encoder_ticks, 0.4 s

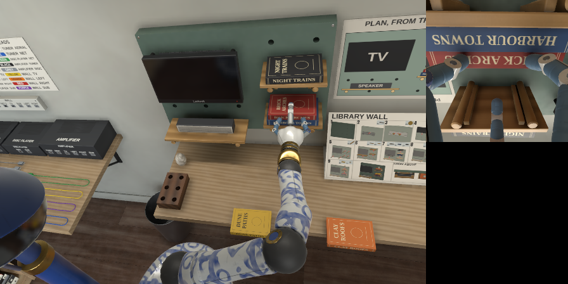R joints 91 57 73 109 -47 -25 -74, 643 -284 382, 100 1 0, -1 87 49, 80, tips 0 -48 146, 42 24 146, -42 24 146. Torso joints 485. Base. Camera -195 -310 1186, 63 27 -73, 20 -96 -18
3086,2695,2877,3290,1510,1765,1209,80,0,-48,146,42,24,146,-42,24,146,485,0,0,2048

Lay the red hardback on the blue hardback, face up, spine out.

3129,2685,2887,3333,1501,1749,1211,68,0,-40,146,34,20,147,-34,20,146,485,0,0,2048
